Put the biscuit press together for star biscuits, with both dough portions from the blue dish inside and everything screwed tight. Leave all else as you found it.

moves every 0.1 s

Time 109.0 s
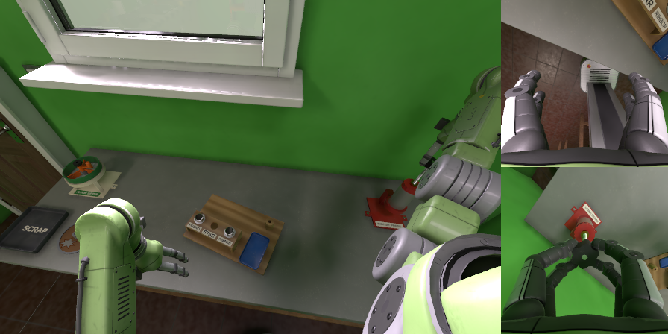C547 R640621366500600500423500436021t519482646i518519646m482519646r482481646e593579309 L439651295500600500598500522126t518574647i518426647m482426647r482574647e450616225

R500500500i501479492m501477491r501523490
R500501499i501479491m501477491r501523490
Ri501479491m501477491r501523490
R499502499i501478491m501477491r501523490
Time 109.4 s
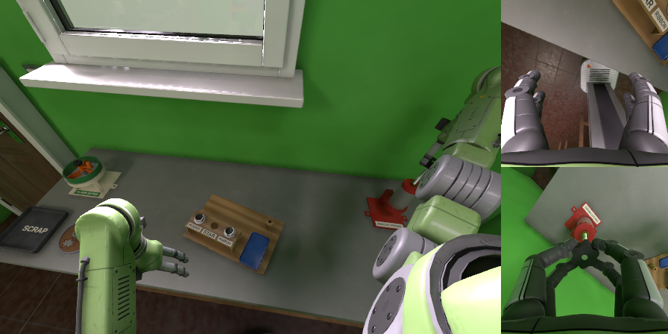C547 R641621366500600500423500436021t519482646i518519646m482519646r482481646e593579309 L439651295500600500598500522126t518574647i518426647m482426647r482574647e450616225

Ri501479492m501477491r501523490
R500501500i501478491m501477491r501523490
R502500500i501478491m501477491r501523490
R502500501i501479491m501477491r501523490
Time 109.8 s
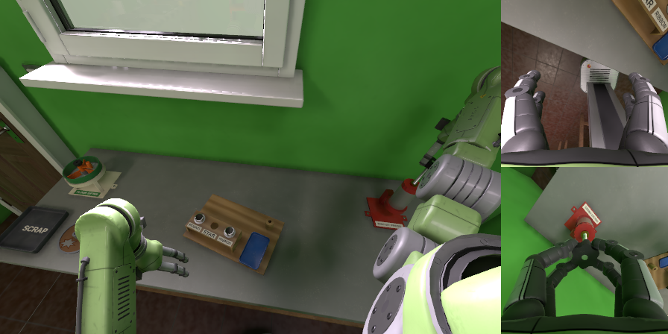C547 R641621366500600500423500436021t519482646i518519646m482519646r482481646e594579309 L439651295500600500598500522126t518574647i518426647m482426647r482574647e450616225

R502499501i501479492m501477491r501522490
R502499499i501479491m501477490r501522490
R501499498i501478491m501477490r501522490
R501500498i501477490m501477490r501522490
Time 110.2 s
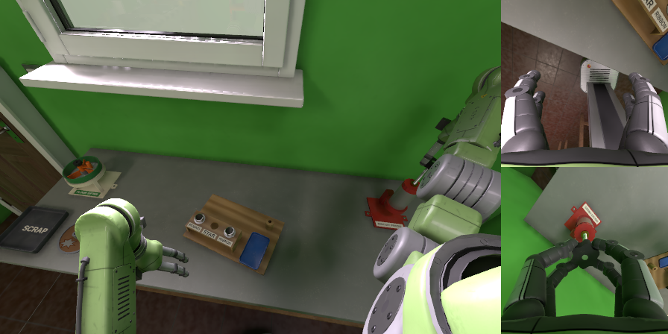C547 R641621366500600500423500436021t519483646i518519646m482520646r482482646e594579309 L439651295500600500598500522126t518574647i518426647m482426647r482574647e450616224

R501501498i501477490m501477490r501522490
R500501498i501478491m501477490r501522490
Ri501478491m501477491r501522490
R502500498i501477491m501477491r501522490
R501500498i501478491m501477491r501522490
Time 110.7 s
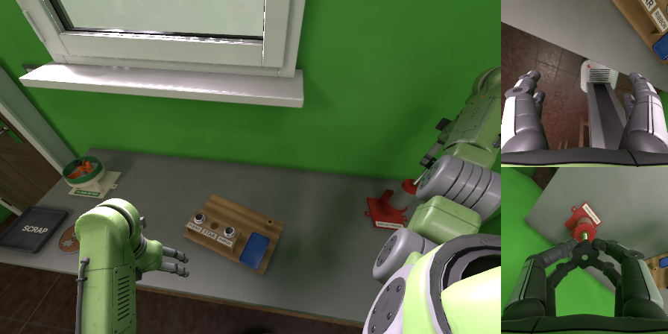C547 R641621366500600500423500436020t519483646i518519646m482520646r482482646e594579308 L439651295500600500598500522126t518574647i518426647m482426647r482574647e450616224

Ri501478491m501477491r501522490
R500501498i501478491m501477491r501522490
R500502498i501478491m501477491r501522490
Ri501477491m501477491r501522490
R501502498i501477491m501477491r501522490
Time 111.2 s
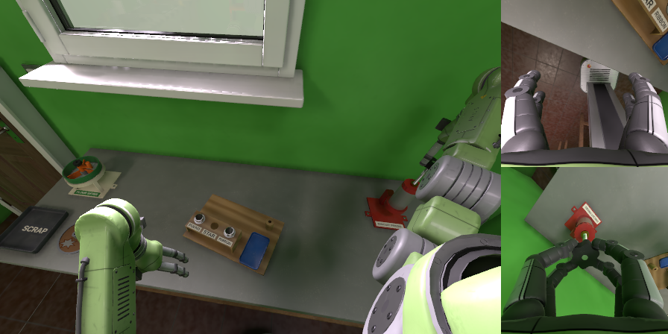C547 R641621366500600500423500436020t519482646i518519646m482520646r482482646e593579308 L439651295500600500598500522126t518574647i518426647m482426647r482574647e450616224

R502501497i501477491m501477491r501522490
R503501496i501478491m501477491r501522490
R503500496i501478491m501477491r501522490
R502499496i501477491m501477491r501522490
R501499497i501477491m501477491r501522490
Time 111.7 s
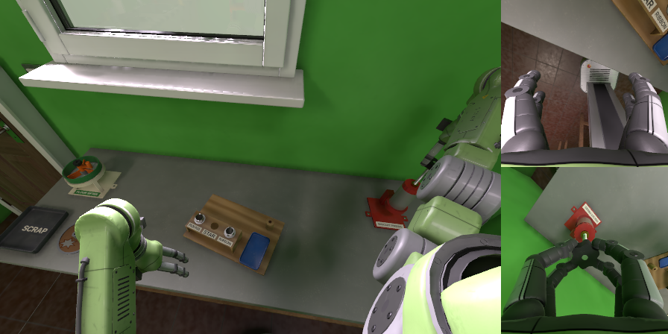C547 R641621365500600500423500436020t519482646i518519646m482520646r482481646e594579308 L439651295500600500598500522126t518574647i518426647m482426647r482574647e450616224

R500500497i501478491m501477491r501522490
R500501497i501478491m501477491r501522490
Ri501478491m501477491r501522490
R500502497i501478491m501477491r501522490
R501501496i501478491m501477491r501522490
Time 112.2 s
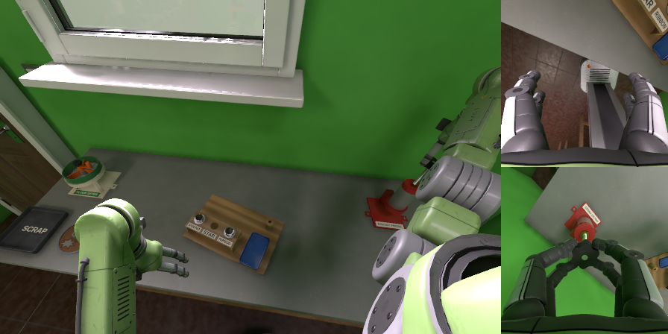C547 R641621365500600501423500436020t519482646i518519646m482519646r482481646e593579308 L439651295500600500598500522126t518574647i518426647m482426647r482574647e450616224

R501500496i501478491m501477491r501522490
R500500497i501478491m501477491r501522490
R500501498i501478491m501477491r501522490
Ri501478491m501477491r501522490
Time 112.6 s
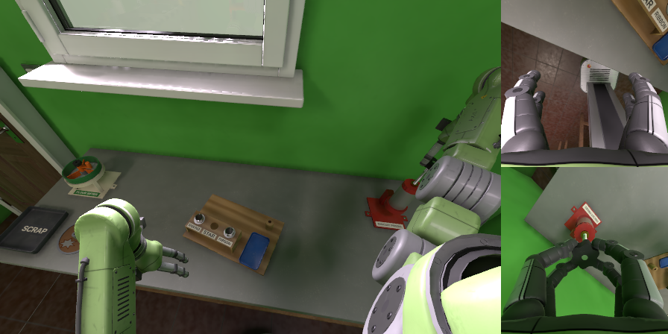C547 R641621365500600500423500436020t519482646i518519646m482519646r482481646e593579308 L439651295500600500598500522126t518574647i518426647m482426647r482574647e450616224

R500502497i501478491m501477491r501522491
Ri501478491m501477491r501522491
R499501496i501478491m501477491r501522490
R500500497i501478491m501477491r501522490
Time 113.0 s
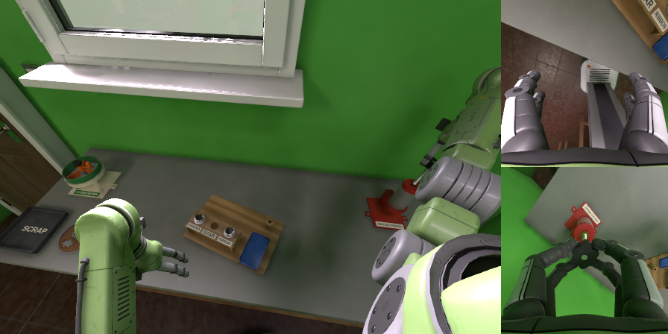C547 R640621365500600501423500436020t519482646i518518646m482519646r482481646e593579308 L439651295500600500598500522126t518574647i518426647m482426647r482574647e450616224

R500501498i501478491m501477491r501523490
R500501498i501478491m501477491r501523490
Ri501478491m501477491r501523490
R500502498i501479491m501477491r501523490
Ri501479491m501477491r501523490
R499500497i501478491m501477491r501523490
